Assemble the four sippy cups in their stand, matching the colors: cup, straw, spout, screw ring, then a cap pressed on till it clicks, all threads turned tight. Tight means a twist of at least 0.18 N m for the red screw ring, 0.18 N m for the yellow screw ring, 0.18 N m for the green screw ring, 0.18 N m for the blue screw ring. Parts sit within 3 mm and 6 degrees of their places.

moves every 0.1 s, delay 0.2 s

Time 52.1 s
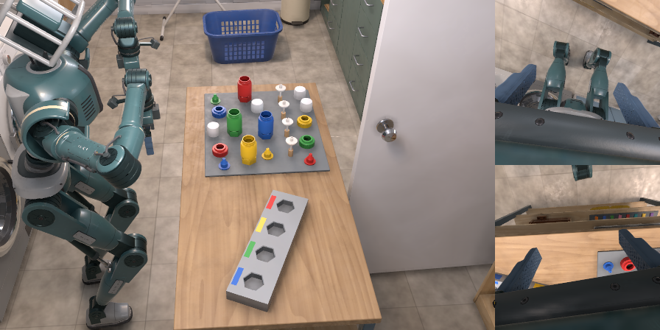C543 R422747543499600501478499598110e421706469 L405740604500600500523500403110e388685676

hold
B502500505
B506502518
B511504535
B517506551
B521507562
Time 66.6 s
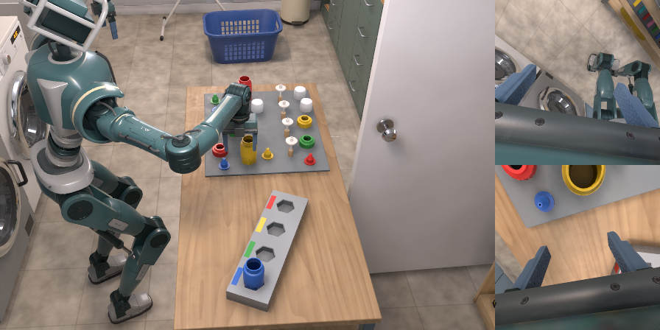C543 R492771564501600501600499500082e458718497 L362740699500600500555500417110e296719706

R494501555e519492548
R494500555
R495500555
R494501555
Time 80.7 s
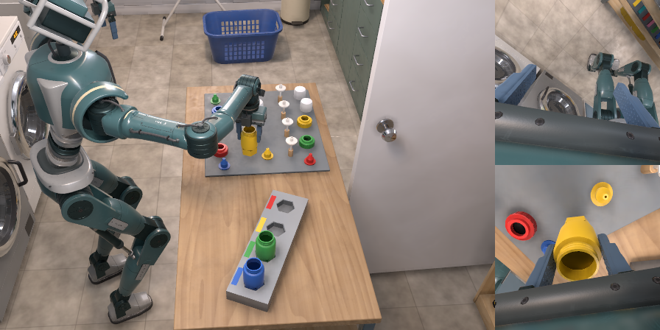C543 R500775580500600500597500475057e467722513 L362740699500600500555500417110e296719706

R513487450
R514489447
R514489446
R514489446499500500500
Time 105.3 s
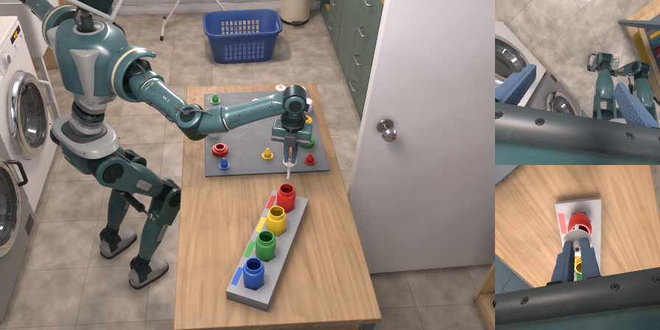C543 R530753525500600500598500478011e460723534 L346740742500600500572500430110e280719735

hold
R500500500
hold
R500501500500500499500
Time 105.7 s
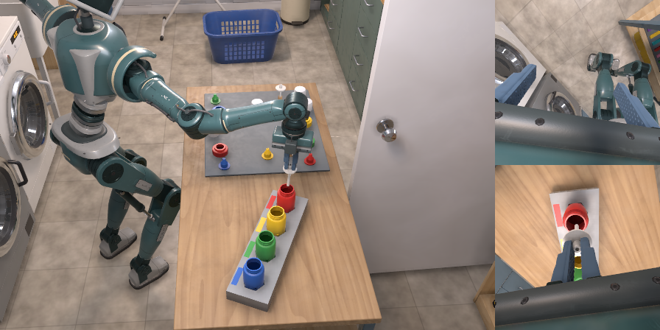C543 R530754520499600500598500478011e460723535 L346740742500600500572500430110e280719735

R498504500501500498500
R496508500501500498500
R496514500
R499519500e493506495 Le500499500
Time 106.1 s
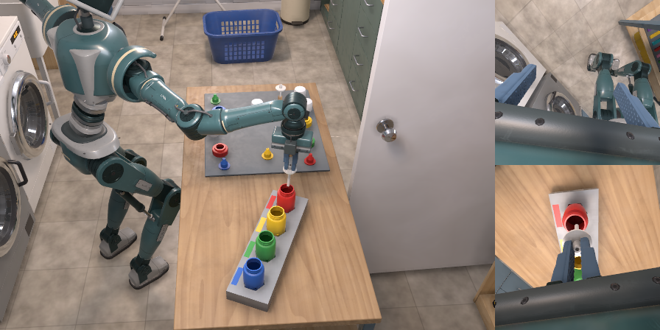C543 R530755520501600500598499478011e459723534 L346740742500600500572500430110e280719735

R500525500e494508497
R500530501501499499500
R500530500
R499525499500500500500
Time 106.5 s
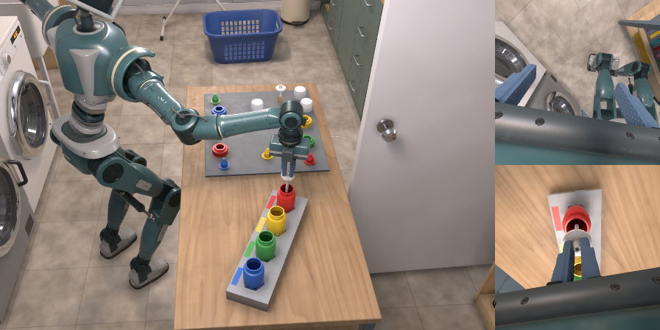C543 R529762520502600500597498478011e456726531 L346740742500600500572500430110e280719735

R500518500
R500512500
R500506500
hold
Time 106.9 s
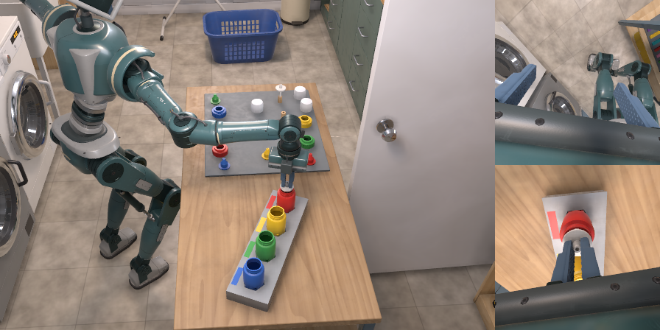C543 R529773520502600501598498478011e453727530 L346740742500600500572500430110e280718735

hold
R500501500
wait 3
R500501500500500500513
hold
hold
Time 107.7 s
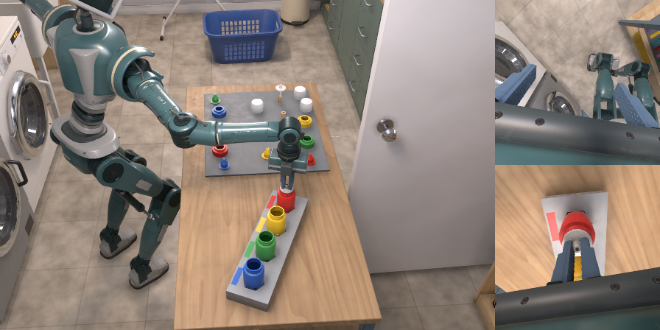C543 R529774520502600501598498478011e453727530 L346740742500600500572500430110e280718735

R500499500
hold
R500492501
R500484503500500500512
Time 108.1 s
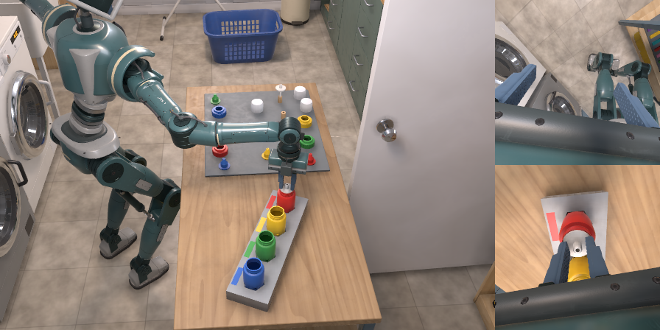C543 R529774520502600501597498478024e453727530 L346740742500600500572500430110e280718735

R501481513
R501483526
R501489540
R500496550
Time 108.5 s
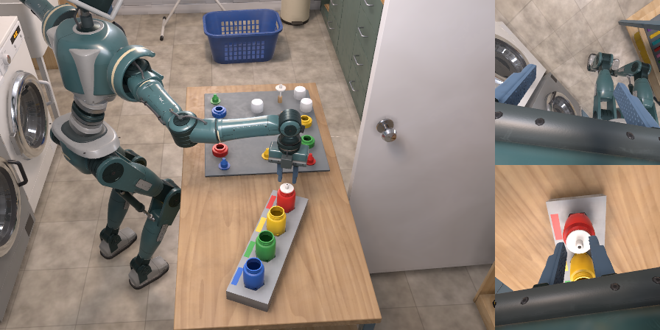C543 R529768524502600501598498478036e454726530 L346740742500600500572500430110e280718735

R500502555
R501504557
R501504557
R501504557
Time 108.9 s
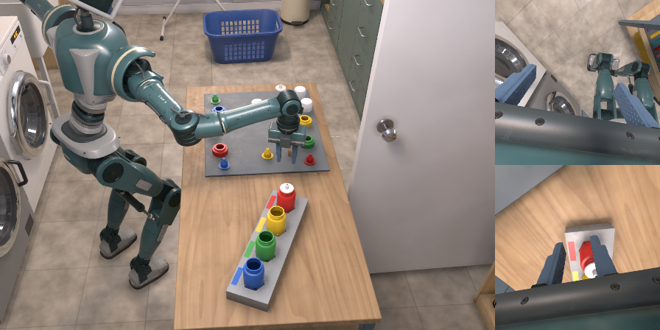C543 R529767545502600500598498478036e455726531 L346740742500600500572500430110e280718735

R501504557
R501504557
R501504557
R501505557
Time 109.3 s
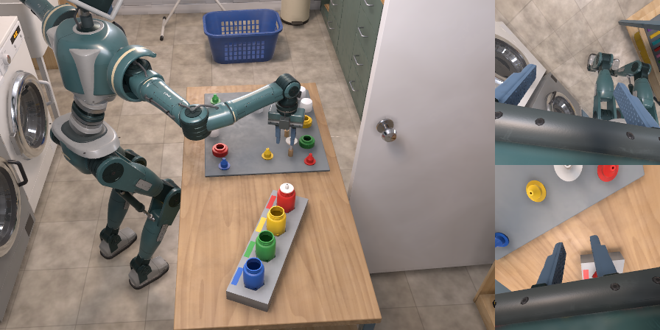C543 R529768569501600500598499478036e461724535 L346740742500600500572500430110e280718735

R501505556
R501504557
R500504557e522494530 Le501500500
R500504557e521492533
